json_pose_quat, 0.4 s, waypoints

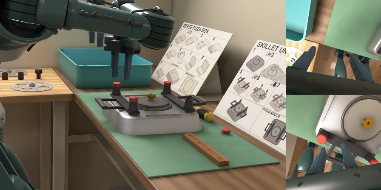R 392 26 945, -1 0 -100, 56 -83 0, 35. L 401 296 1011, 1 -1 -100, 0 -100 1, 80. Base. Camera -148 -1238 1241, 43 87 -25, 90 -43 6
{"right": {"position": [0.392, 0.026, 0.945], "rotation": [0.001, 0.957, 0.291, -0.005], "gripper": 0.035}, "left": {"position": [0.401, 0.296, 1.011], "rotation": [0.006, 1.000, 0.000, 0.004], "gripper": 0.080}, "base": [0.000, 0.000, 0.000]}

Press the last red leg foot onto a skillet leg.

{"right": {"position": [0.392, 0.027, 0.945], "rotation": [0.001, 0.957, 0.291, 0.000]}, "left": {"position": [0.401, 0.296, 1.012], "rotation": [0.002, 1.000, 0.000, 0.003]}, "base": [0.000, 0.000, 0.064]}
